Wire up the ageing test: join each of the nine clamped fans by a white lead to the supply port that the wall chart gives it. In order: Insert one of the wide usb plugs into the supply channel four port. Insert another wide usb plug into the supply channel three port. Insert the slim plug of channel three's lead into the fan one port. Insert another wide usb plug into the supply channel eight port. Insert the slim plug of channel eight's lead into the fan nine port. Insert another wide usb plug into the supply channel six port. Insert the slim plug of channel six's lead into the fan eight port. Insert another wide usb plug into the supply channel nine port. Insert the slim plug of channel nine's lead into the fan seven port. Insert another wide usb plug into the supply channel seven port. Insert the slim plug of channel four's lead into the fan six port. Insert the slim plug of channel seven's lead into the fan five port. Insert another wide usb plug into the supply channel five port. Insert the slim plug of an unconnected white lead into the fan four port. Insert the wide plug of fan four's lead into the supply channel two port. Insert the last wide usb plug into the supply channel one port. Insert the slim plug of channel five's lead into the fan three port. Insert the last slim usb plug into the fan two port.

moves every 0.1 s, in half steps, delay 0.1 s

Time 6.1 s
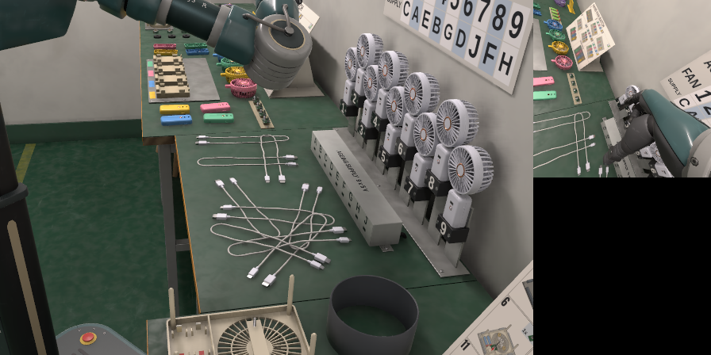C530 R505575567500600500557500582072t515488623i515606624m506543574r490540566l479539560e504568471

B524516570
B523515564
B521513559
B519512552
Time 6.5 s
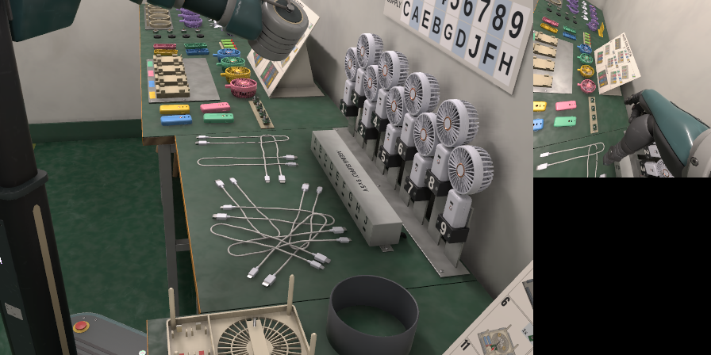C530 R489575599500600500541500591072t515488623i515606624m506543574r490540566l479539560e505568509

B516510545
B513508537
B510506530
B508504522
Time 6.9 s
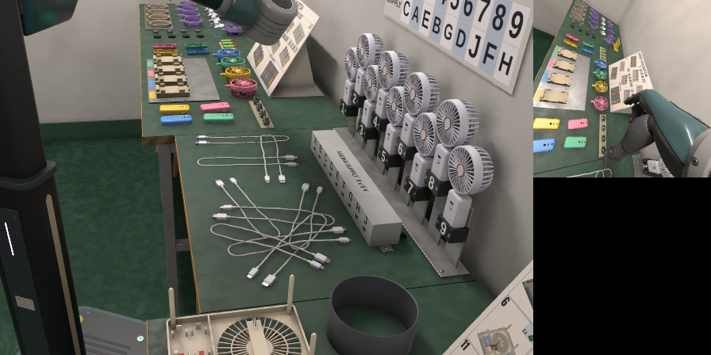C530 R471575623500600500527500596072t515488623i515606624m506543574r490540566l479539560e501568534

B505503513
hold
hold
hold
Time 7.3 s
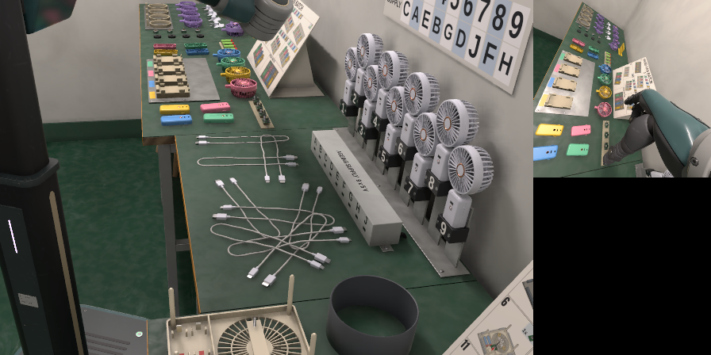C530 R467575628500600500524500597072t515488623i515606624m506543574r490540566l479539560e499568542

hold
hold
hold
hold
